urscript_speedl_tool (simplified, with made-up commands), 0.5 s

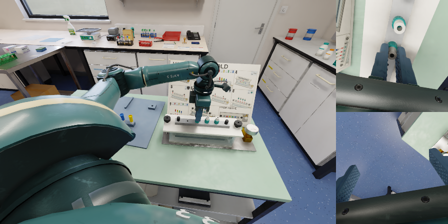R 356 68 71, 0 100 0, -68 0 74, 110. L 124 384 426, 0 100 0, -10 0 -100, 13. Base. Head 47 40. Camera 511, 0 64 77, 100 0 0

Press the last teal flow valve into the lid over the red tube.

right: speedl(in_tool([0.000, 0.000, 0.000, 0.00, 0.00, 0.00]), a=5)
right: rq_move(0)
left: speedl(in_tool([0.000, 0.001, -0.005, 0.00, 0.00, 0.00]), a=5)
left: rq_move(181)
set_base([0.000, 0.000, 0.000])
set_head([0.00, 0.00])
